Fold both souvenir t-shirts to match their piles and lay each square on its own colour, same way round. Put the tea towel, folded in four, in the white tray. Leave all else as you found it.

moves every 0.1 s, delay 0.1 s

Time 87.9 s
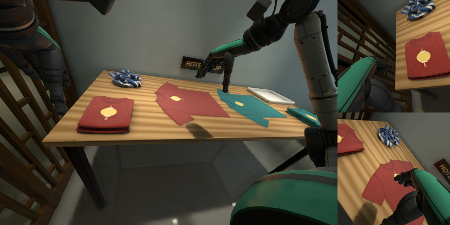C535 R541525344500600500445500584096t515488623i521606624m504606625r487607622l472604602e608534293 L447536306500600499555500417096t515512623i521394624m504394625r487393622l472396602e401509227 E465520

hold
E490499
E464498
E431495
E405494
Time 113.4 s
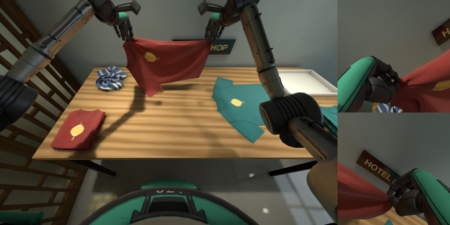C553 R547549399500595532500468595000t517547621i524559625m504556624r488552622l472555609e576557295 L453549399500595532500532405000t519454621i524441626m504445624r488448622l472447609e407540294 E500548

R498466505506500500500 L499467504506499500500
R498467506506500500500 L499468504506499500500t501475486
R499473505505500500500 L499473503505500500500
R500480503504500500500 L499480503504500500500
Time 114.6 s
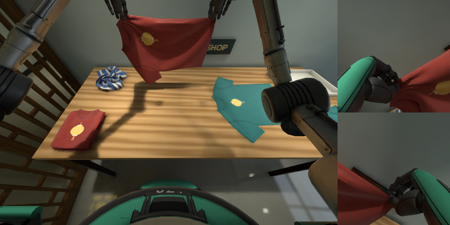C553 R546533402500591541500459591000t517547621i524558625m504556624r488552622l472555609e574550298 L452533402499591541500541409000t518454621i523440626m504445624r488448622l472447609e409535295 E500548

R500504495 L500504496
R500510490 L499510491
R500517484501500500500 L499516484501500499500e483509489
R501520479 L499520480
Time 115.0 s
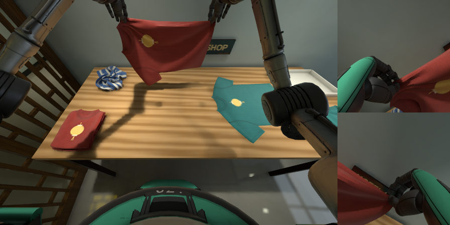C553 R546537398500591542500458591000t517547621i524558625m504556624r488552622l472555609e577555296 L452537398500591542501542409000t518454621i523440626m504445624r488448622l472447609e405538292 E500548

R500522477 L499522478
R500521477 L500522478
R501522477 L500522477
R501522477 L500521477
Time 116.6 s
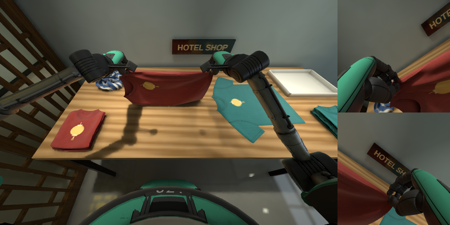C553 R546574359500590543499457590000t517547621i524558625m504556624r488552622l472554609e596583260 L452574359500591542501542409000t518454621i523440626m504445624r488448622l472447609e383551266 E500548

R500522478501501500500 L500522478
R500522478502500500500 L500522478501500500500
R500523478502500500500 L500523478502500501500
R500523478502500500500 L500524478502500501500
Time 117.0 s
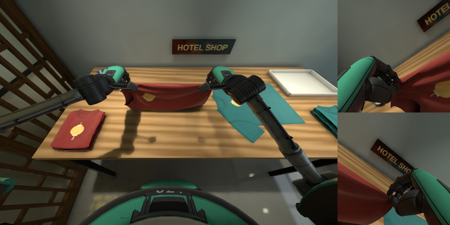C553 R546583350500589545500455589000t517547621i524558625m504556624r488552622l472554609e599585247 L452584350500589545501545411000t518454621i523440626m504445624r488448622l472447609e380552259 E500548

R500523478502500500500 L500523478502500500500
R501523478502500500500 L500523478502500500500
R501523478502500500500e506498469 L500523478502500500500
R500523478503500500500e504498470 L501523479503500500500
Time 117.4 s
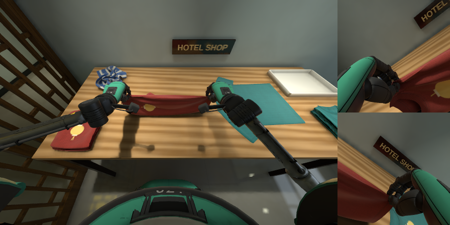C553 R546593341499588548500452588000t517547621i524558625m504556624r488552622l472554609e601586234 L452594340500588548501548412000t518454621i523440626m504445624r488448622l472447609e378553253 E500548

R500523478e502498469 L500524479
R500523478502501500500e499498469 L500524478502500500500
R500523479503501500500 L500523478503500500500
R500524479503500500500 L500524478503500500500
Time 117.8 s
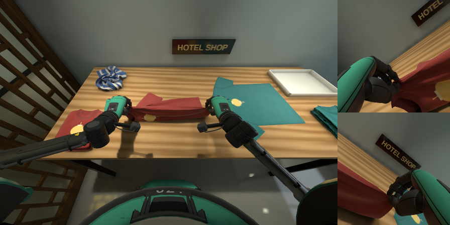C553 R546603331500586552500448586000t517547621i524558625m504556624r488552622l472554609e601585220 L452604331500586551501551414000t518453621i523440626m504445624r488448622l472447609e377555248 E500548

R501524479503500500500 L500524479503500500500
R501524478503500500500 L500524479502500500500
R500523477502500499500 L500523477502500500500
R500521476502500499500 L500521476503500500500
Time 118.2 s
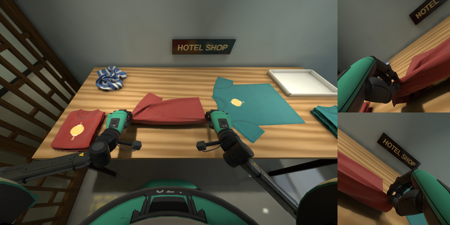C553 R546613322500584555500445584000t517547621i524558625m504556624r488552622l472554609e598583206 L452613322500584555501555416000t518453621i523440626m504445624r488448622l472447609e377558244 E500548

R500519475502500500500e489493470 L500520475e501504494
R500517475e489491471 L500518475501500501500
R501513479501501500500e489492476 L500513479501500501500
R501509484 L501509484501500500500
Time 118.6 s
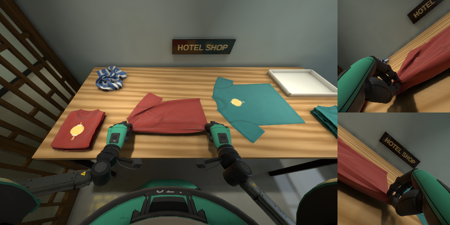C553 R546620312500582557500443582000t517547621i524558625m504556624r488552622l472554609e593580194 L452621312500582557500557418000t518453621i523440626m504445624r488448622l472447609e378559241 E500548

R500505492501500500500 L500504491
hold
R500500500 L500500500
hold
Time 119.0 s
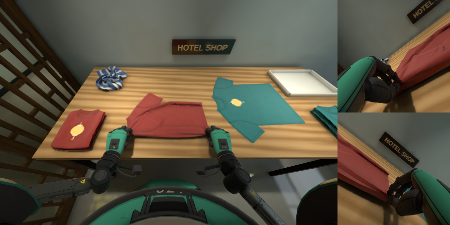C553 R546621310500582558500442582000t517547621i524558625m504556624r488552622l472554609e592579191 L452622309500582557500557418000t518453621i523440626m504445624r488448622l472447609e378560240 E500548

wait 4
Rt502519490i496484494m500493497r500501500l500501500 Lt501479489i497519492m501506497r500499500l500499500
Rt500505497i497491497m500498499r500504500l500505500 Lt499493497i498511496m501501499r500496500l500495500
Rt499491502i497499499m500503500r500508500 Lt497508502i499502499m500496501r500492500l500493500
Rt499486504i498502500m500504501r500508500l500506500 Lt498513503i500500499m500494501r500492500l500493500
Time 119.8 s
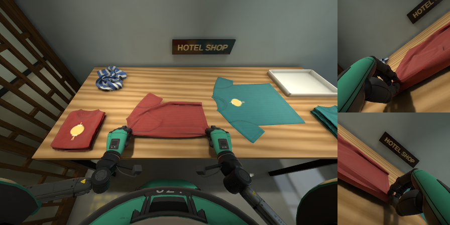C553 R546621310500582558500442582000t516546621i523559625m504556625r488554622l472557609e592579191 L452622310500582557500557418000t517454622i521440626m504445624r488446622l472444609e378560240 E500548

Rt499486504m500505501r500505500l500505500 Lt497514503m500495501l500495500
Rm500502501 Ll500497500
Rt500498500 Lt500503500
Ri500499500 Ll500499500
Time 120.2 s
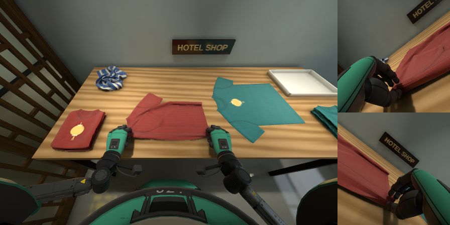C553 R546621310500582558500442582013t515532625i521560625m504561626r488561622l472562609e592579191 L452622310500582557500557418014t515468625i521440625m504439625r488439622l472437609e378560240 E500548

Rt500497500i500504500m500504500r500504500l500505500 Lt500503500i500496500m500496500r500496500l500496500
Lt500503500
Rt500497500
hold
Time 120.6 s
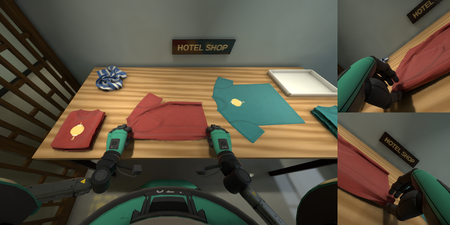C553 R546621310500582558500442582020t515529625i521564625m504564626r488565622l472567609e592579191 L452622310500582557500557418020t515471624i521436625m504435625r488435622l472434609e378560240 E500548

hold
Rl500499500 Lt500501500i500499500r500499500l500499500
Rt500497500i500503500m500503500r500503500l500503500 Lt500503500i500497500m500497500r500497500l500497500
Ll500497500
Lm500498500
Rt501500500i500499500m500500499r500500499l501500500
Rt500498500i500502500m500502500r500502500l500502500 Lt500502500i500497500m500498500r500498500l500497500
Rl500502500
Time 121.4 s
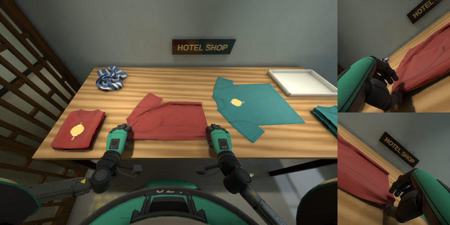C553 R546621310500582558500442582025t515527624i521567625m504567625r488567621l473570609e592579191 L452622310500582557500557418026t515474624i521433625m504432625r488432622l472430609e378560240 E500548

Rm500502500 Lt500502500i500498500l500498500
Ri501500500m500500499l500499500
R502500497t500498500i500502500m500501500r500502500l500501500 L498500498t500502500i500499500m500499500r500499500l500499500
R506499493 L494499493
R512497491 L487498491
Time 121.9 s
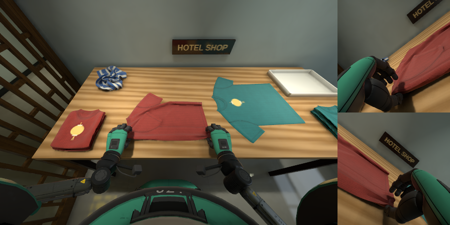C553 R547621309500582557500443582030t515524624i521570625m504569625r488570622l472572609e592577190 L452622309500582557500557418031t515476624i521430625m504430625r488430622l472428609e377559239 E500548

R518497492m500501500 L479496493
R522496496 L474495496
R523493501 L473494500
R518491509499500500500e521490511 L479491509
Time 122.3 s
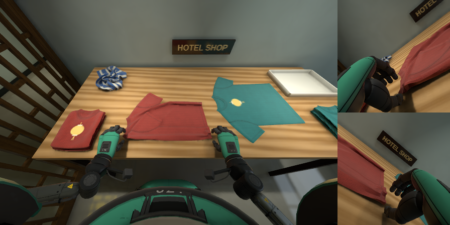C553 R555620307500582558500442582032t515523624i521571625m504570625r488571622l472572609e596571187 L442620306500582557500557418032t514477624i521430625m504430625r488430622l472427609e373548237 E500548

R512491518498500500500e525497524 L487489518499500500500
R507491525e524502531 L492489525498500500500
R504490527498500499500e520504533 L495490528498500500500
R502491524e515504530 L497491524
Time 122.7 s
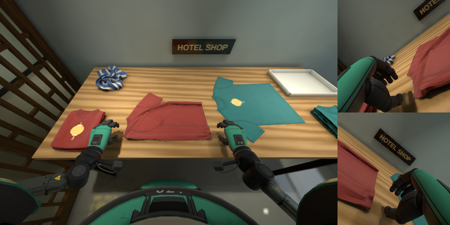C553 R559616315499583556500444583032t515523624i521571625m504570625r488571622l472572609e606571199 L437616314500583556500556417032t514477624i521430625m504430625r488430622l472427609e372543237 E500548

R501494518499500500500 L499493518499500500500
R500496510 L500496510
R500498504499500500500 L500498504
hold
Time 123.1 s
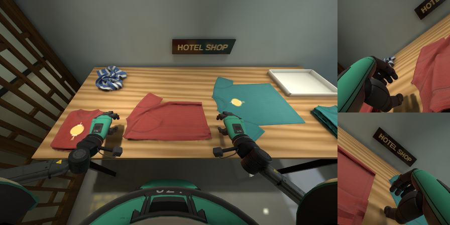C553 R560614321500584555500445584032t515523624i521571625m504570625r488571622l472572609e609572205 L437614321500584554500554416032t514477624i521430625m504430625r488430622l472427609e372543238 E500548

hold
R499499501 L501499501
R498497506499500500500 L503496508498500500500
R496495513496500500500 L507492517496499500500
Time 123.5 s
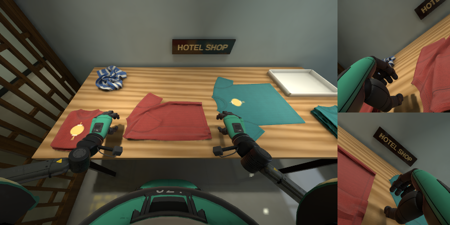C553 R560613322500584554500446584032t515523624i521571625m504570625r488571622l472572609e609572207 L437613321500584554500554416032t514477624i521430625m504430625r488430622l472427609e372544239 E500548

R493493523493500500500 L512489529493499500500
R491492529491500500500 L516487537490500500500
R490492532490500500500 L518487541489500500500
R490493531489500501500 L519489541490500500500e515520533
